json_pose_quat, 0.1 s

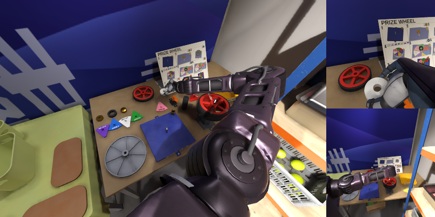R 456 -469 158, 54 38 -75, 58 -82 0, 31, tips 13 8 104, 13 65 105, 5 37 54, -8 35 48, -18 35 43. Base. Head -48 50. Camera 101 -61 638, 43 -48 -77, -74 -67 0
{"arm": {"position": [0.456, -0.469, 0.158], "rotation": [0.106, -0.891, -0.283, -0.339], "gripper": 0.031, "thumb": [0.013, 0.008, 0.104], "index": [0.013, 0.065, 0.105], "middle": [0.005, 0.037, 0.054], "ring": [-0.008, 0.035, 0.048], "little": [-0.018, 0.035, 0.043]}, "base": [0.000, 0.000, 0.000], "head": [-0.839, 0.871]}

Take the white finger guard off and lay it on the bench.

{"arm": {"position": [0.499, -0.438, 0.132], "rotation": [0.119, -0.880, -0.313, -0.336], "gripper": 0.016, "thumb": [0.014, 0.016, 0.104], "index": [0.014, 0.058, 0.104]}}
